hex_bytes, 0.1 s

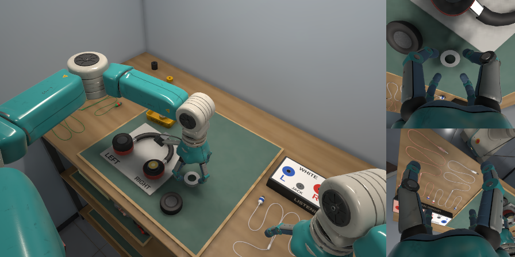R 206 481 162, 0 100 0, -57 0 82, 126, tips 0 -73 123, 72 0 123, 0 72 123, -72 0 123. L 24 603 450, 0 100 0, -62 0 79, 62, tips 0 38 123, 37 0 123, 0 -38 123, -38 0 123. Base. Camera 1458, 3 70 71, 100 -5 0

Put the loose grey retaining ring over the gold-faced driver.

8008008008008008000008008008008008008008008008008008008007FA7FD834800800800AB78007F27FA80080080080080080080F8007FA800800800
